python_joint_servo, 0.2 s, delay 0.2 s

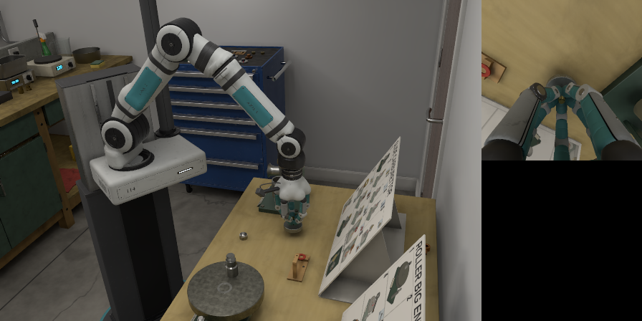R joints -38 33 106 0 41 -72, 468 325 48, 0 0 -100, -35 94 0, 5, tips 0 -11 146, 10 -3 147, 6 9 147, -7 9 146, -11 -3 147. Torso joints 675. Base. Camera 1330 -375 831, -75 47 -46, 56 83 -7
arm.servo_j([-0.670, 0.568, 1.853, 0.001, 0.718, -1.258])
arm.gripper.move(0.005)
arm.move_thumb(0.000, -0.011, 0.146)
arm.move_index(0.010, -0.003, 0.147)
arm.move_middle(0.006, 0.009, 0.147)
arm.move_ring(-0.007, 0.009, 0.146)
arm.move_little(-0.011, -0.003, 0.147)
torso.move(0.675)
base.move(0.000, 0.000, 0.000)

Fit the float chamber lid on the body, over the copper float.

arm.servo_j([-0.706, 0.465, 1.885, -0.003, 0.785, -1.645])
arm.gripper.move(0.000)
arm.move_thumb(0.000, -0.002, 0.142)
arm.move_index(-0.003, 0.001, 0.139)
arm.move_middle(-0.002, -0.002, 0.139)
arm.move_ring(0.000, -0.001, 0.140)
arm.move_little(0.001, 0.000, 0.139)
